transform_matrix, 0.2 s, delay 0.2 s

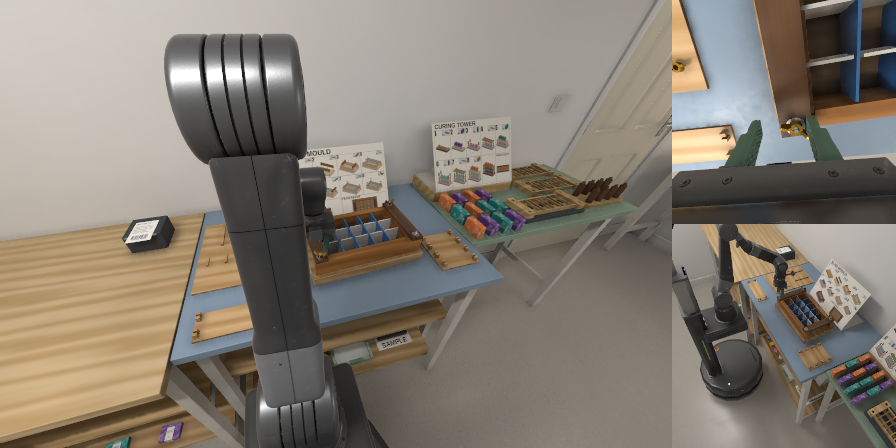R 433 -99 976, 0 1 -100, -3 -100 -1, 50. Base. Camera -85 -22 1491, 76 -20 -62, -26 -97 0
matrix: 1.000 -0.025 0.003 0.433 -0.025 -1.000 0.005 -0.099 0.003 -0.005 -1.000 0.976; gripper: 0.050
base: 0.000 0.000 0.000

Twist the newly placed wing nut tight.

matrix: 1.000 -0.026 0.002 0.426 -0.026 -1.000 0.002 -0.113 0.002 -0.002 -1.000 0.975
